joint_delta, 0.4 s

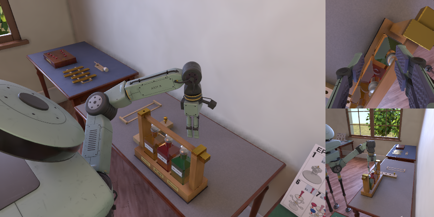R joints -55 116 67 93 -121 -103 -165, 691 -15 1060, 5 -11 -99, -90 -44 0, 49. Torso joints 578. Base. Camera 73 -469 1692, 57 59 -57, 72 -70 -1

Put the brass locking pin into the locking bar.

R428440517461552534565497 T498 B500500500
